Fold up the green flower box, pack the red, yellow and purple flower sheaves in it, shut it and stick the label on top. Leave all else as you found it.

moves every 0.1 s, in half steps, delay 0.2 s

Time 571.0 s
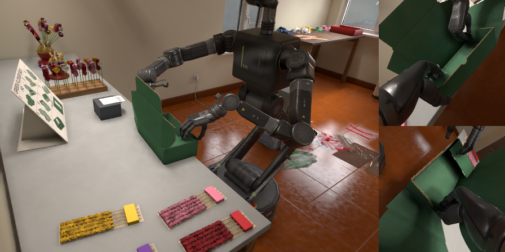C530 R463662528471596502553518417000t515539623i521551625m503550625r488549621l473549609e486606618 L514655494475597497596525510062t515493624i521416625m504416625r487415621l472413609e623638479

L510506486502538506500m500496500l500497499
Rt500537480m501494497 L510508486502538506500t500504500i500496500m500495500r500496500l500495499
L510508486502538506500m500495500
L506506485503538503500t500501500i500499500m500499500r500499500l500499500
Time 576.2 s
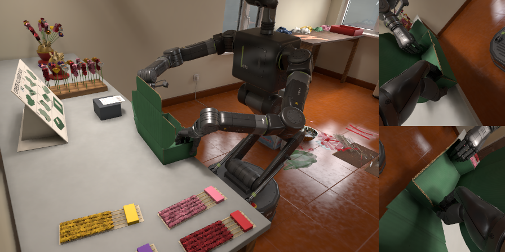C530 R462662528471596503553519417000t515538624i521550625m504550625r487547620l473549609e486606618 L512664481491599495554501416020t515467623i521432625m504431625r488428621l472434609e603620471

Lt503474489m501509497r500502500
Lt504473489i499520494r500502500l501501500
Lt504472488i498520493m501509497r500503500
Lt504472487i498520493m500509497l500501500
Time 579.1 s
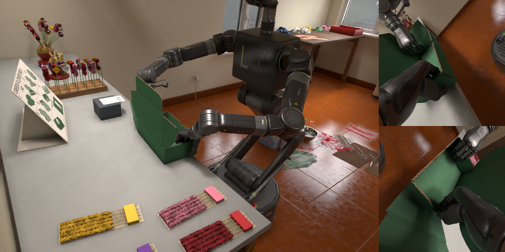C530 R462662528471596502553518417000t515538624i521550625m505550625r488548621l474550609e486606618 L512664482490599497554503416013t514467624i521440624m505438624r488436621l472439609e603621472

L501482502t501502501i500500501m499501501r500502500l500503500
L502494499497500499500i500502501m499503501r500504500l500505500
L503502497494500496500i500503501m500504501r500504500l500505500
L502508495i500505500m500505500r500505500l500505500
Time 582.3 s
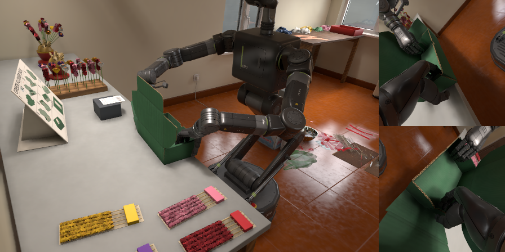C530 R463663528472596504553519417021t515528624i521564625m505564625r488563621l473566609e486607617 L512665481491599494556500417037t515479624i521427625m504427625r488427622l472425609e603621471

Rt500498500i500503500m499503500r500504500l500504500 L495498498499500503500
L482498491496500508500
L468498481492500513500
L457498474491500516500
R501486502500502500500t500499500i500502500m500502500r500501500l500501500 L454502471491500516500
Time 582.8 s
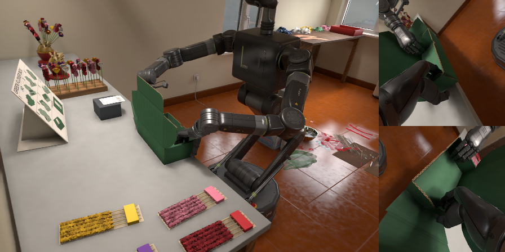C530 R463663528472596504553519417024t515527624i521566625m504566625r488567622l473570609e486607617 L510665480488599493556501417037t515479624i521427625m504427625r488427622l472425609e602621472

R499462503t500499500 L460508476491500511500
R503440503499502498500 L473516482492500509500
R513428502 L487522494e489502506
R522420501t500494500i500506500m500506500r500506500l500506500 L499524498
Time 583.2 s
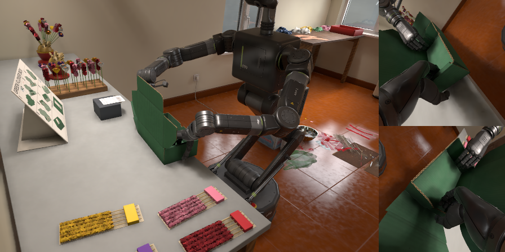C530 R462659528472596504552519417027t515526624i521568625m504568625r488569622l473571609e485604618 L501666475480597487555501417037t515479624i521427625m504427625r488427622l472425609e597621474

R525406500497502499500t500488500i500511500m500511500r500512500l500511500e488456508 L504520499t500499501
R521408512492506494500t500484500i500515500m500516500r500514500l500516500 L504522499i500499501
R508424529485510486500i500511500r500512500l500511500 L504522499
R494448544478514478500 Li500498502
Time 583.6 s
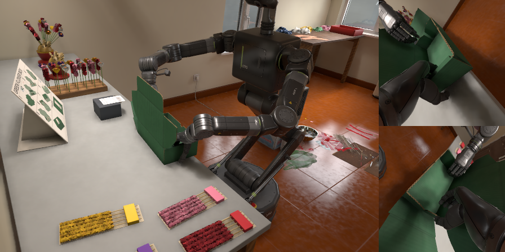C530 R466643529473596503552517416043t515518624i521576625m504576625r488577622l473579609e483597621 L500668474477596487555502417036t515479624i521429624m504427625r488427622l472425609e596621474

R486464551475516475500l500501500
R484476552475518475500i500501500 Li501496502
R483480550475516477500
R485480549475516477500 Li501494502
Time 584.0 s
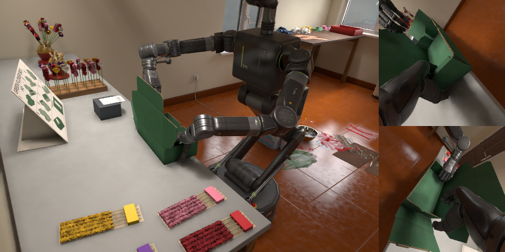C530 R466633537486598490545497410061t515509624i521585625m504585625r488586622l473588609e483599635 L500668475476596488555503417035t515479625i521431625m504427625r488427622l472425609e596621475

R485480549473516475500
R484482552473518477500 Li501493502
R480490553473518477500 Li501493501
R476500555474520479500e527514573
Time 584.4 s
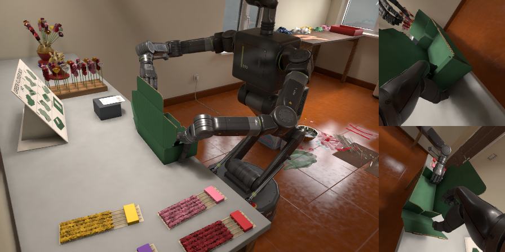C530 R464629546499596473532475409062t515509624i521585625m504585625r488586622l473588609e486603650 L500668475476596488555503417035t515479625i521430625m504427625r488427622l472425609e596621474

R472514554473520484500 Li501492501
R464530557473522488500
R458548557474526492500
R459556552477526495500 Li501492501
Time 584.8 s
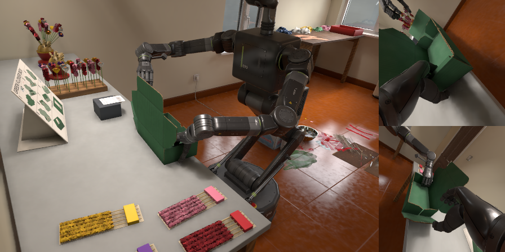C530 R459629556505589455516455412062t515509624i521585625m504586625r488586622l473588609e492607664 L500668474476596488555503417035t515479625i521429625m504427625r488427622l472425609e596621474

R465550541482520498500
R477534525489512498500
R489514510496506499500 Li500491502
hold
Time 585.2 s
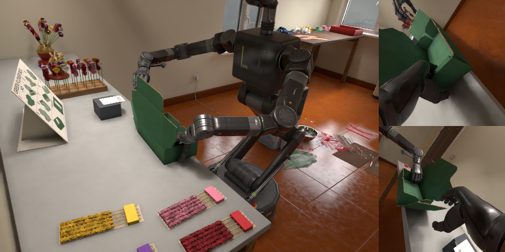C530 R452639566500582442501442418062t515509624i521585625m504586625r488586622l473588609e499612671 L500668474476596488555503417035t515479625i521429625m504427625r488427622l472425609e596621474

hold
R499500496500500500500 Li501490502
hold
hold
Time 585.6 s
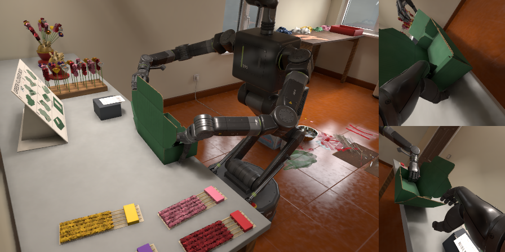C530 R451640567500581441500441419062t515509624i521585625m504586625r488586622l473588609e499613671 L500668474476596488555503417036t515479625i521429625m504427625r488427622l472425609e596621474

hold
hold
Li501489502
R501498496
Li501489501
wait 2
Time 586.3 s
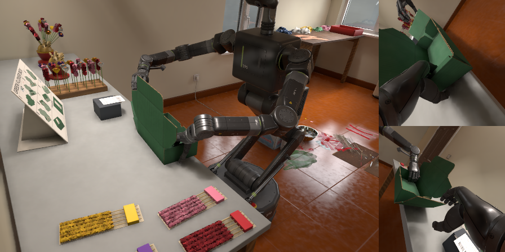C530 R451640566500581441500441419062t515509624i521585625m504586625r488586622l473588609e499613671 L500668474476596488555503417036t515479625i521429626m504427625r488427622l472425609e596621474

Li501489501
R499500498
R499502498
R496508501
R489530512
R482552523e508518497
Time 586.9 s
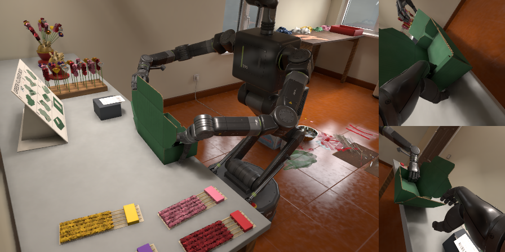C530 R451640566500581441500441419062t515509624i521585625m504586625r488586622l473588609e499613671 L500668474476596488555503417036t515479625i521428625m504427625r488427622l472425609e596621474

R483560525e507520496 Li502489502
R489550517
R501540497
R511534477 Li501489502
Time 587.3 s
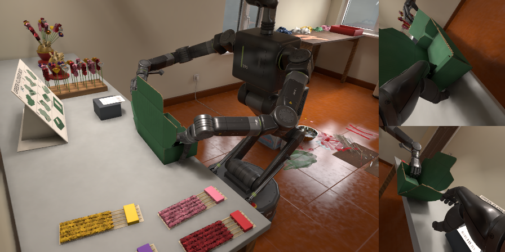C530 R448650571500581441499441419062t515509624i521585625m504586625r488586622l473588609e500617670 L500668474476596487555503417036t515479625i521428625m504427625r488427622l472425609e596621474

R523528461
R528520457
R528496457 Li501488502
R526474457
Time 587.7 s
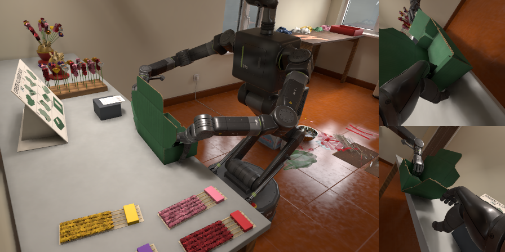C530 R451656565500581441500441419062t515509624i521585625m504586625r488586622l473588609e501621667 L500668474476596488555503417036t515479625i521428625m504427625r488427622l472425609e596621474

R525458456e485478494
R528456452 Li501488501
R529458450
R533466447
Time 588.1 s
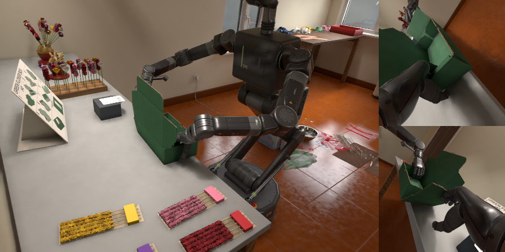C530 R457650556500581441499441419062t515509624i521585625m504586625r488586622l473588609e499618666 L500668474476596488555503417036t515479625i521428626m504427625r488427622l472425609e596621474

R535472442
R535478442
R523488461
hold
